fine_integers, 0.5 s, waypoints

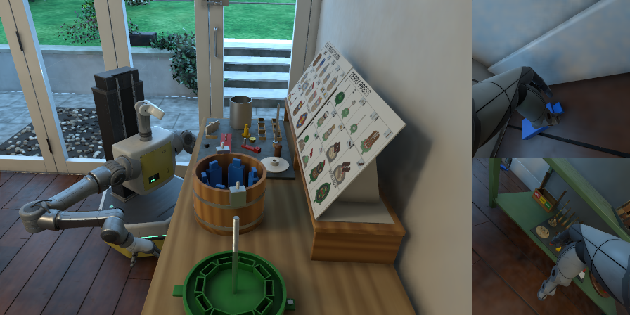R 460 -407 351, 0 0 -100, 68 73 0, 104, tips 9 -10 133, 25 112 135, 6 113 135, -11 113 131. L 548 782 46, 0 0 -100, -46 -89 0, 25, tips 14 -23 134, 16 -80 136, 7 -47 80, -11 -44 72. Base. Camera 1353 -1054 1463, -49 72 -50, 82 57 2
46005,-40697,35051,-11542,-29214,-11,10370,875,-1007,13304,2487,11232,13489,650,11273,13532,-1136,11317,13132,54774,78159,4559,30531,-7363,35,2499,1401,-2254,13360,1628,-8027,13570,655,-4719,7998,-1076,-4359,7156,0,0,0

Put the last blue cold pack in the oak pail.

45996,-40749,35083,-11553,-29212,-89,10370,877,-993,13308,2491,11222,13493,655,11266,13535,-1140,11305,13136,54774,78159,1759,30479,-7564,1,2500,1359,-2195,13356,1574,-8077,13544,649,-4722,8012,-1077,-4382,7152,-17,38,-2
